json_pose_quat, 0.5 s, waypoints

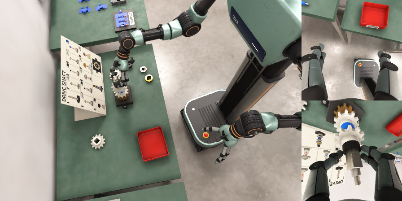R 639 -197 188, 48 36 -80, -43 89 14, 43, tips 0 -30 146, 12 30 147, -12 30 147. L 330 280 203, 50 0 -87, 0 -100 0, 126, tips 0 75 145, 12 -74 147, -12 -74 147. Base. Camera 584 381 1155, -7 -39 -92, -94 34 -7
{"right": {"position": [0.639, -0.197, 0.188], "rotation": [0.288, -0.192, 0.929, 0.133], "gripper": 0.043, "thumb": [0.000, -0.030, 0.146], "index": [0.012, 0.030, 0.147], "middle": [-0.012, 0.030, 0.147]}, "left": {"position": [0.330, 0.280, 0.203], "rotation": [0.001, 0.966, -0.001, 0.258], "gripper": 0.126, "thumb": [0.000, 0.075, 0.145], "index": [0.012, -0.074, 0.147], "middle": [-0.012, -0.074, 0.147]}, "base": [0.000, 0.000, 0.000]}

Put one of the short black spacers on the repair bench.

{"right": {"position": [0.640, -0.197, 0.187], "rotation": [0.289, -0.192, 0.928, 0.134], "gripper": 0.020, "thumb": [0.000, -0.019, 0.143], "index": [0.012, 0.021, 0.145], "middle": [-0.012, 0.020, 0.145]}}
